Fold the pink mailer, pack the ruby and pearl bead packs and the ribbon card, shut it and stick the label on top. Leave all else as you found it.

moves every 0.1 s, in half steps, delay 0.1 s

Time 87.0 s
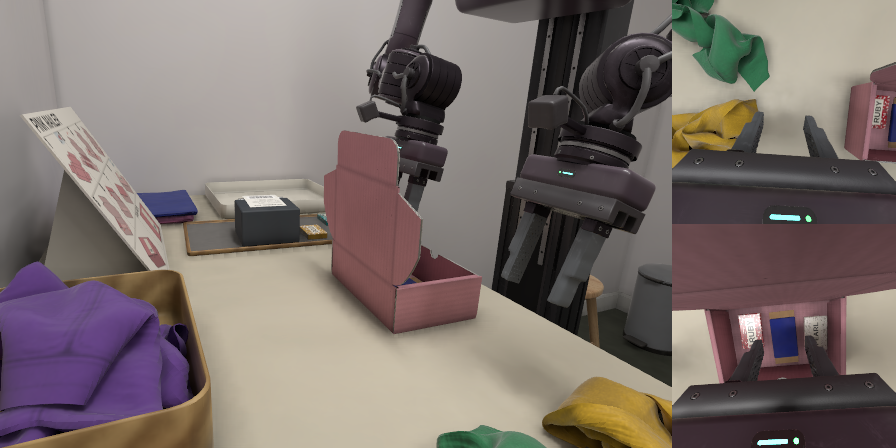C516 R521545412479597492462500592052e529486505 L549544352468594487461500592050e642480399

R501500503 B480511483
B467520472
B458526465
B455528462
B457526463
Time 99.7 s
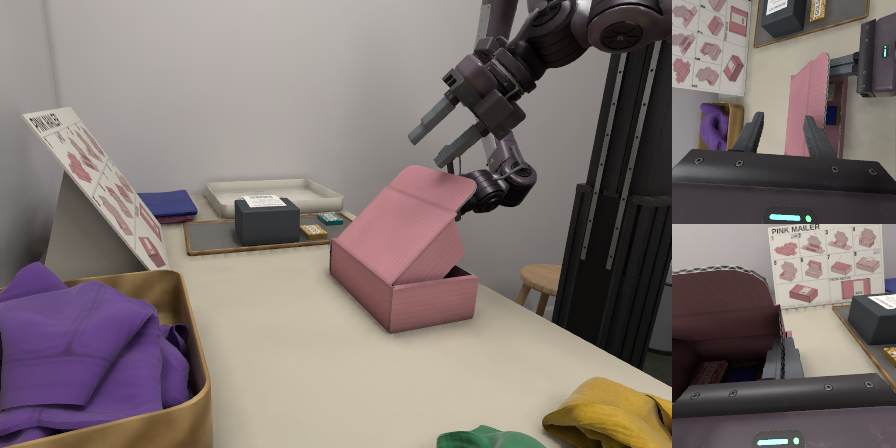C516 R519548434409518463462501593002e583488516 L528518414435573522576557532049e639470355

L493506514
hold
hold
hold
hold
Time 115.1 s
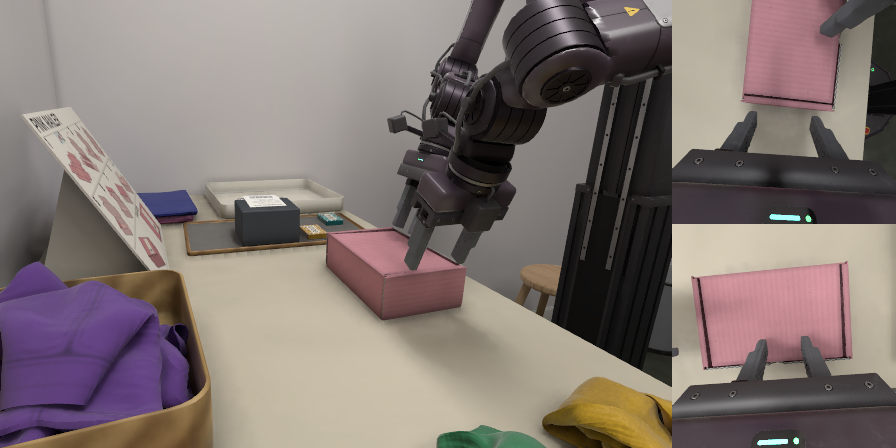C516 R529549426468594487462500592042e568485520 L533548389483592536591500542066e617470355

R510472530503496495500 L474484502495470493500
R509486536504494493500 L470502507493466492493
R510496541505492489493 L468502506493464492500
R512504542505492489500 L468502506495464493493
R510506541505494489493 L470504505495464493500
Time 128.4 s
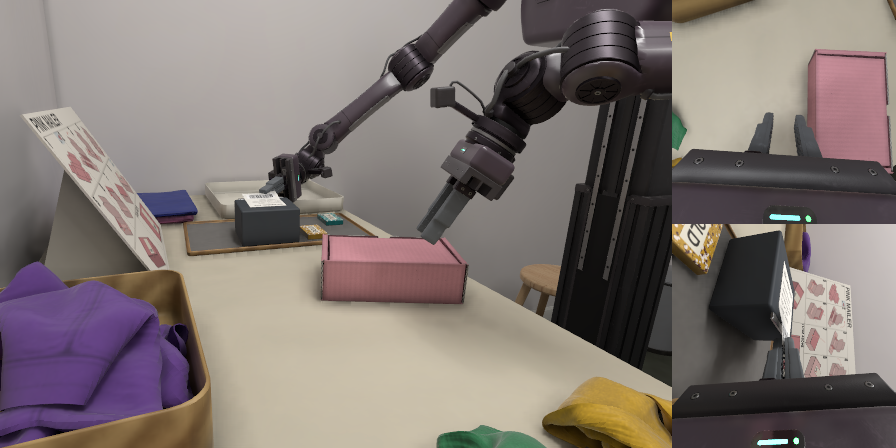C516 R458552494458522412491402480002e545476541 L529541388450587501503500600026e637483356

hold
hold
R502494501
R496470516
R493446530503500499505
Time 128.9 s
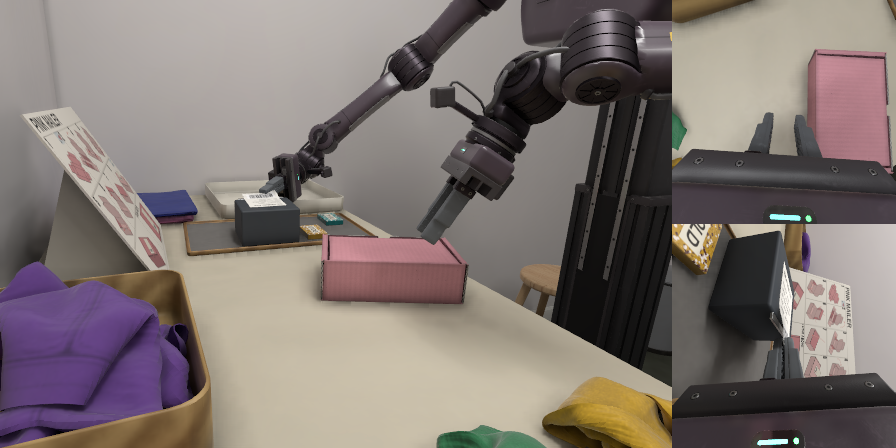C516 R458551494458522412491402480000e546475543 L529541388450587501503500600026e637483356

R506432528503502499490
R524434501502506501500
R544456467502508501500
R560482436500508500500
R567496422499510502500
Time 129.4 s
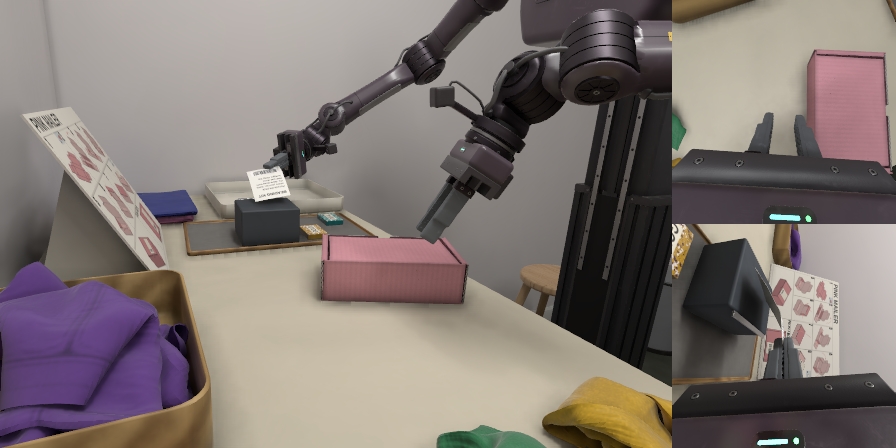C516 R461537495454524414489403478000e558472558 L529541388450587501503500600026e637483356

R567498422499510502500
R568498425497510501500
R568498425497510501500
R568498425500510500500
R566498424500510500500e549528480
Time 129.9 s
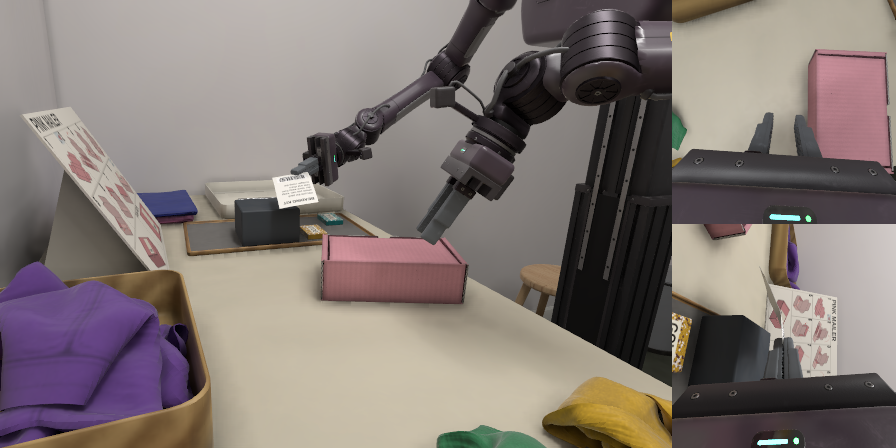C516 R481537472445523419488403480000e577478559 L529541388450587501503500600026e637483356

R568500425497508501500e549530474
R568500425497508501500
R568498425500510500500
R568498425500510500500
R567500427500510500500
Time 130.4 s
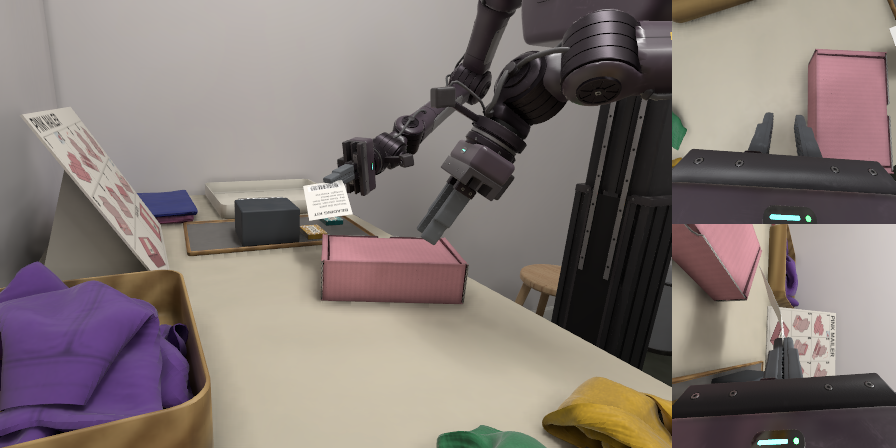C516 R499537451438523425486403482000e591486551 L529541388450587501503500600026e637483356

R565500426500510500500
R565500426500510500500
R562506431498508499500 L499500506
R548526450498506499500 L485506528500502500500
R531546471500504500500 L471514552
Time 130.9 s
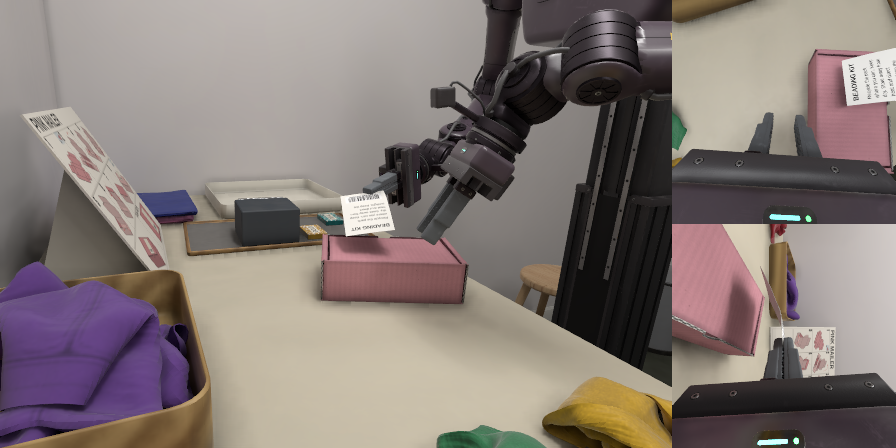C516 R516538431432523430484403484000e601492537 L529542389450587502503500600026e635484357

R514550491 L462518566
R504546505 L460516569
R502536510 L463516568500500500500
R502528510 L468516562
R502516505 L483508536
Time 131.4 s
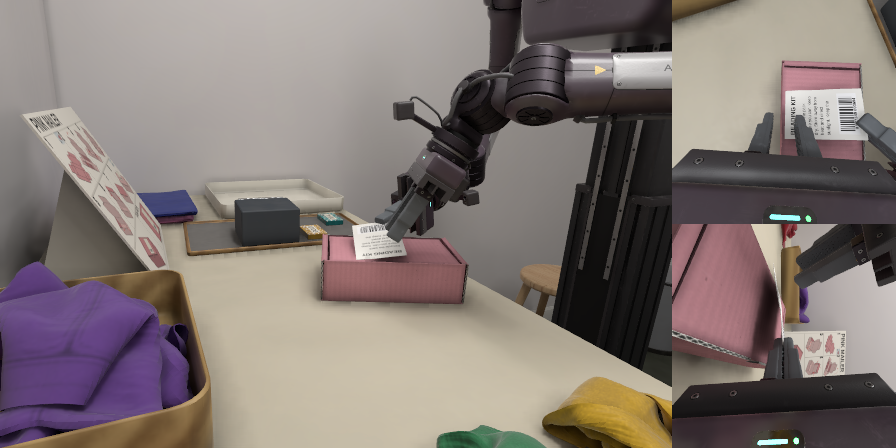C516 R518551430431523431484403484000e601494532 L518547406450587502504500600026e623490366

L496500512
hold
hold
L502524501
L502546501
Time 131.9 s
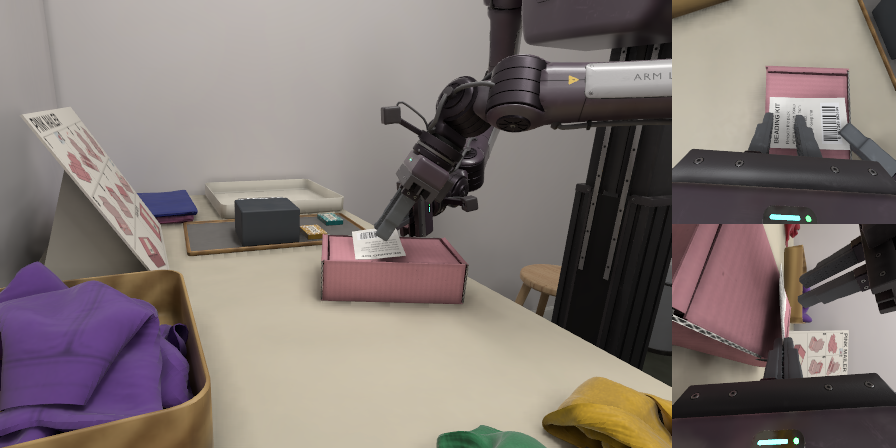C516 R519552430431523431484403484000e601494532 L517548409450587502504500600026e622490367

L502540501
L500524500
L503516499
R502500501500500500510
R502500501500500500509
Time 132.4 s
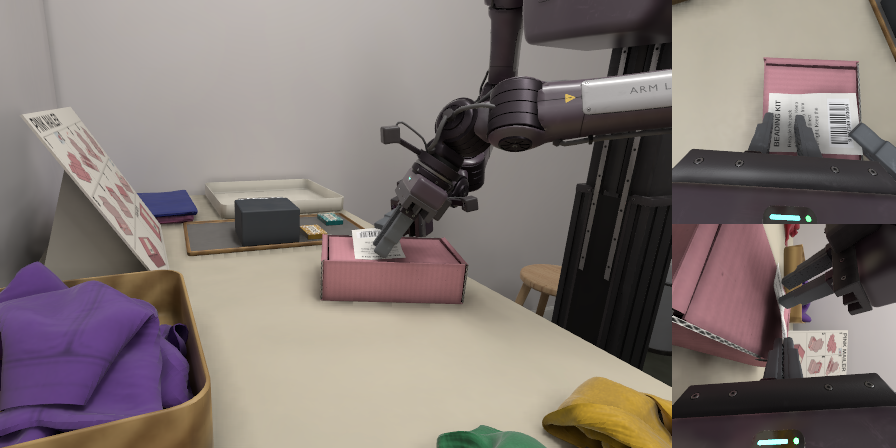C516 R518552430431522431484403484000e601494532 L517554409449586502504500600026e621490367

hold
R501498503499500497500
hold
hold
R503500504
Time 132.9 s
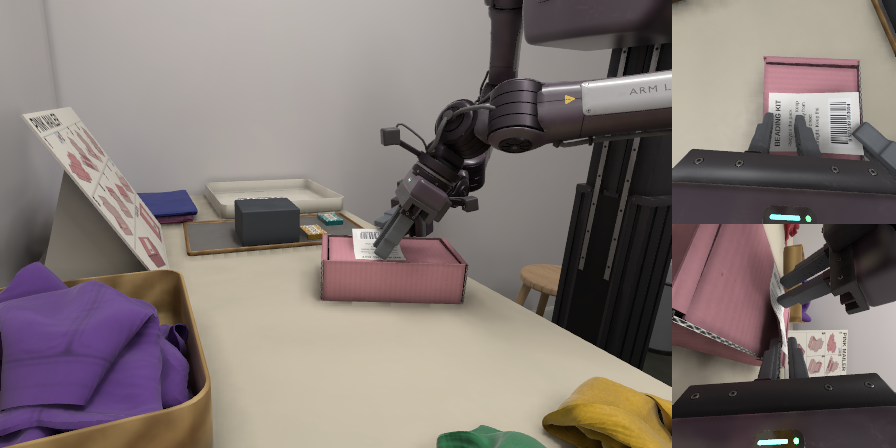C516 R519552430431522431484403484009e601494532 L517555409450586502504500600026e621490367

R511494517
R524488532
R530484542
R531478545500500500531 L502508501
R525462547 L501492507
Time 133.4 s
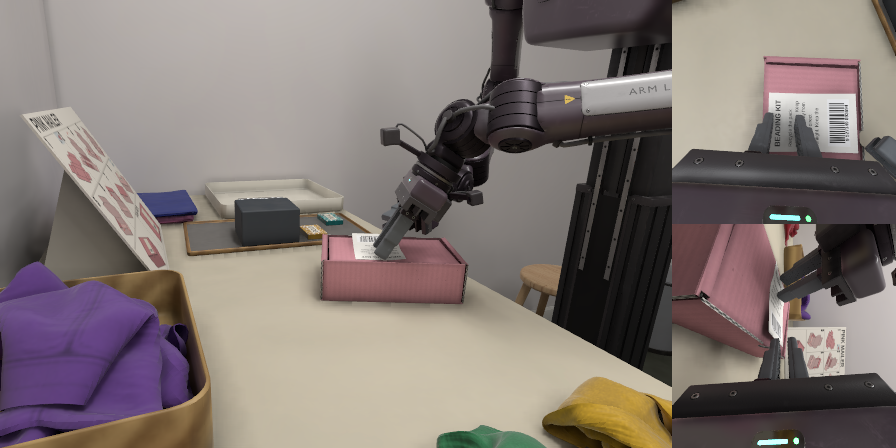C516 R523550437431523431484403484009e604491538 L517555409450586502504500600026e621490367

R520444549 L500478518
R518434552e522452558 L500476540e486502509
R520434549 L501490555
R512458529 L502506539
R504486509 L502516517
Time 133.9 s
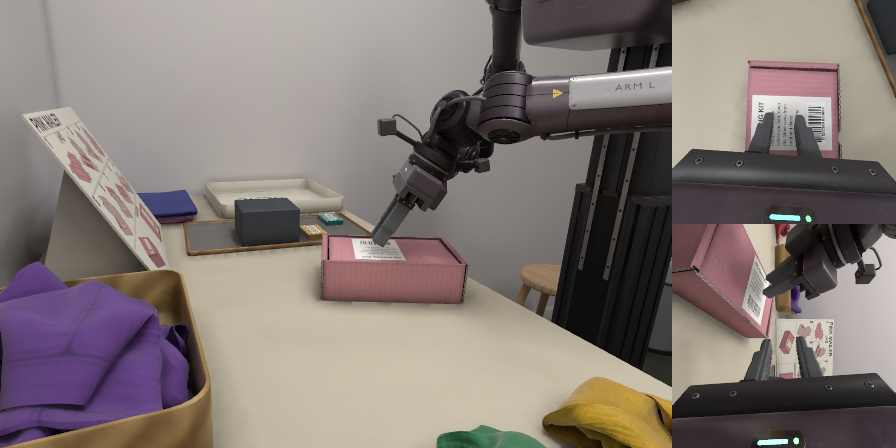C516 R529534451431523431484403484040e610478555 L516552418450587502504500600026e618491369

L501520503
L503520499
L503512499
L504508500
L504492506
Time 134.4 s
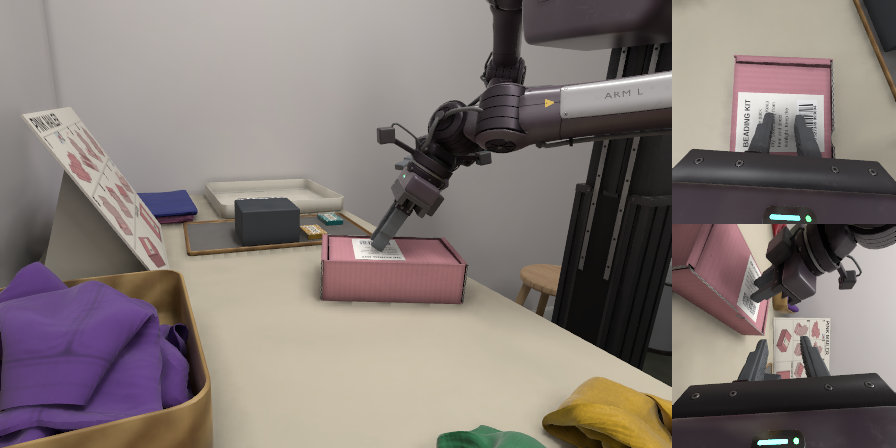C516 R529534451431523431484403484040e610478555 L516555419450586502504500600026e618491370

L503478515
L500476536
L503490551
R504498502 L502506539
L501518516
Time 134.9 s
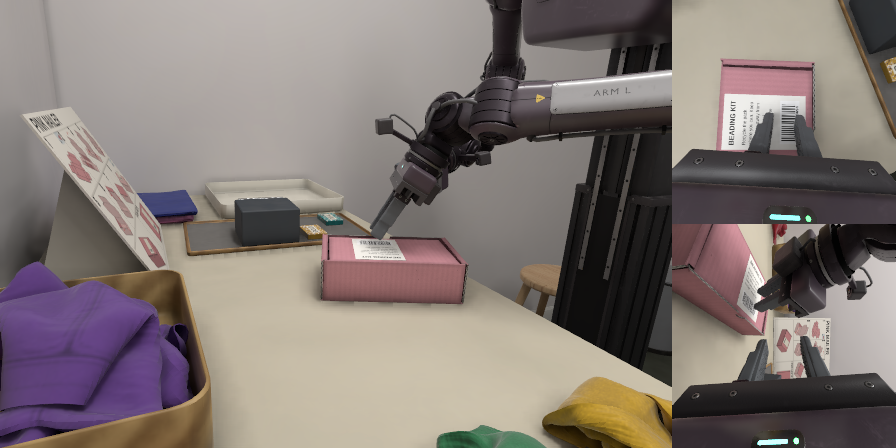C516 R529534451431523431484403484040e610478555 L516552426450587502504500600026e616492373

L503522504
L503520499
L503510499
hold
hold
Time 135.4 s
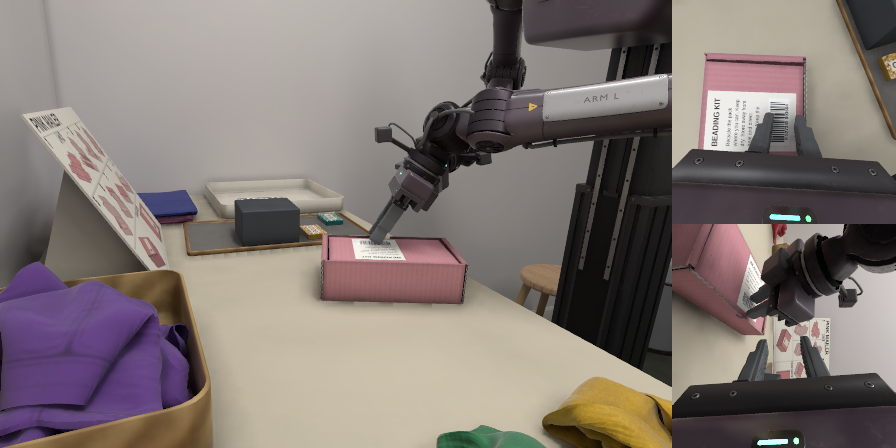C516 R529534451431523431484403484040e610478555 L516555429450586502504500600026e614492374

hold
hold
R500500500
R499500502
hold
hold
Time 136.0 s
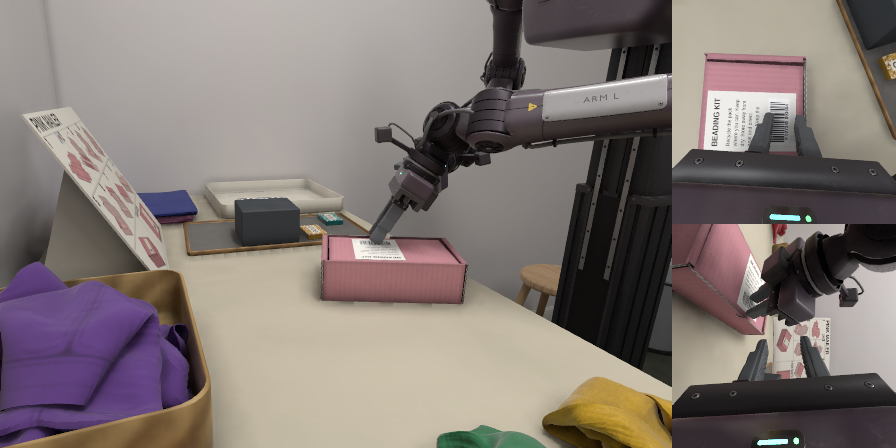C516 R529534451431523431484403484040e610478555 L516555429450586502504500600026e614492374

hold
L507466490501500498524
L515428474
L528428445502500501500e549498475
L544454419
L551468405
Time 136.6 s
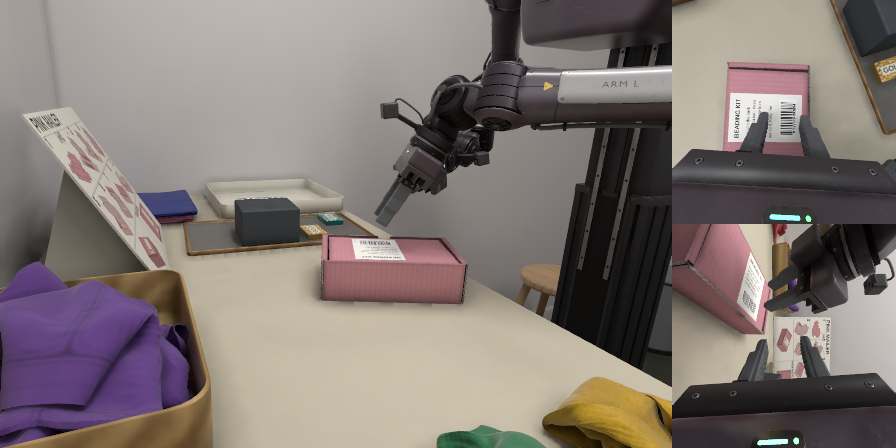C516 R528534452431523431484403484040e610478555 L520544420450587502504500600050e624492369

L549474404
L548476406
L545476413e553476467
L527484447e528482476
L509494482
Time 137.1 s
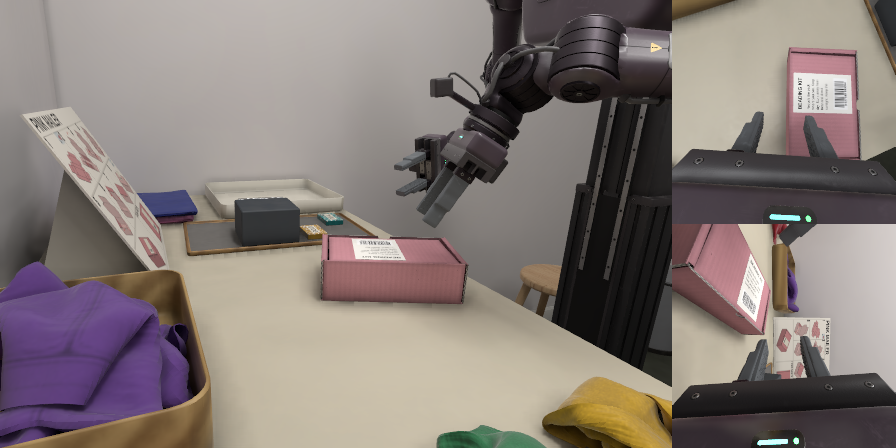C516 R529534451431523431484403484040e610478555 L533537395450587502504500600050e640487361

hold
L501500503
hold
hold
hold
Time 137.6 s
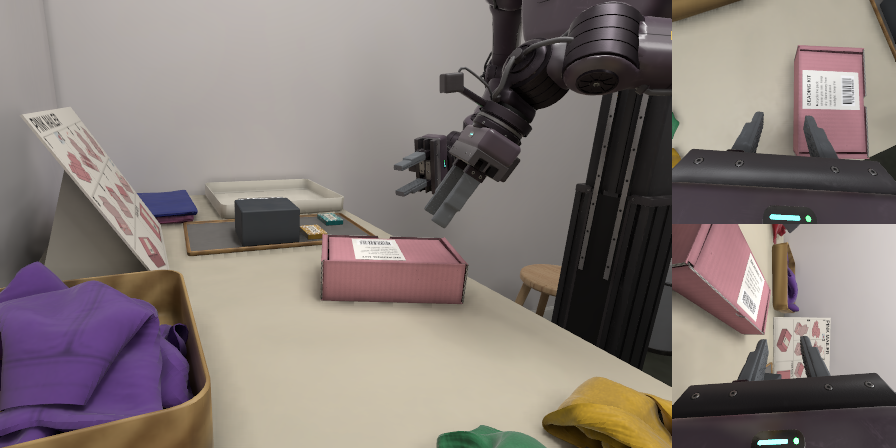C516 R529534451431523431484403484040e610478555 L533537395450587502504500600050e640487361

hold
hold
hold
hold
hold
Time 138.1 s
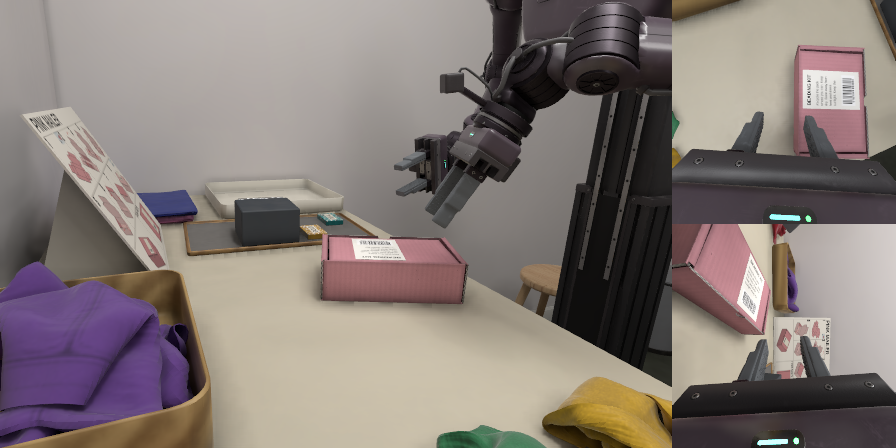C516 R529534451431523431484403484040e610478555 L533537395450587502504500600050e640487361

hold
hold
hold
hold
hold
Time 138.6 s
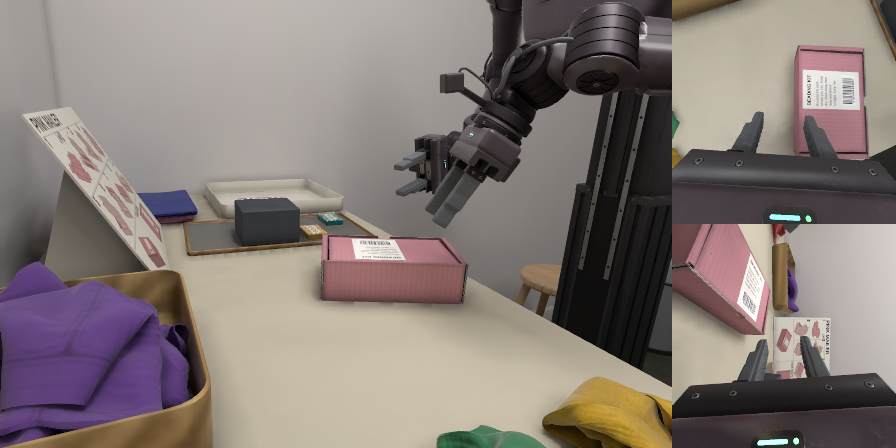C516 R529534451431523431484403484040e610478555 L533537395450587502504500600050e640487361

done
